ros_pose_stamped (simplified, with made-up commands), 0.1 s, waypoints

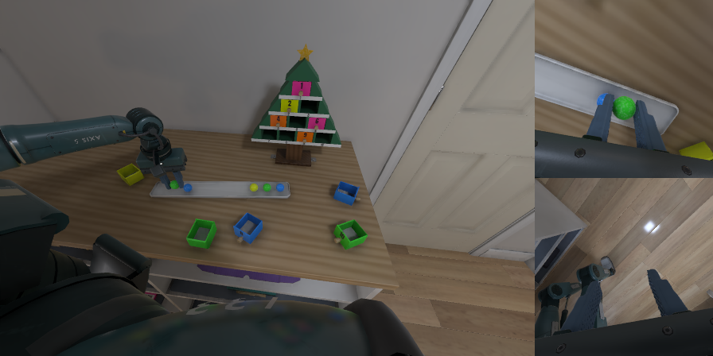R 248 -420 118, -1 0 -100, -26 -97 1, 60. L 365 480 61, 5 4 -100, -56 83 0, 27. Base. Head 26 43. Camera 104 36 487, 66 32 -68, 44 -90 0
right_pose: {position: {x: 0.2482, y: -0.4200, z: 0.1177}, orientation: {x: 0.991, y: -0.130, z: -0.004, w: 0.002}}
right_gripper: {position: 0.0598}
left_pose: {position: {x: 0.3654, y: 0.4804, z: 0.0606}, orientation: {x: -0.294, y: 0.955, z: 0.010, w: 0.029}}
left_gripper: {position: 0.0267}
base: {forward: 0.0000, left: 0.0000, turn_left: 0.000}
head: {pan: 0.452, tilt: 0.750}

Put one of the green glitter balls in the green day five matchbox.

right_pose: {position: {x: 0.2486, y: -0.4199, z: 0.1173}, orientation: {x: 0.991, y: -0.130, z: -0.004, w: 0.002}}
left_pose: {position: {x: 0.3447, y: 0.4386, z: 0.0690}, orientation: {x: -0.061, y: 0.998, z: 0.001, w: 0.022}}
left_gripper: {position: 0.0237}
base: {forward: 0.0000, left: -0.0004, turn_left: 0.001}
head: {pan: 0.457, tilt: 0.750}
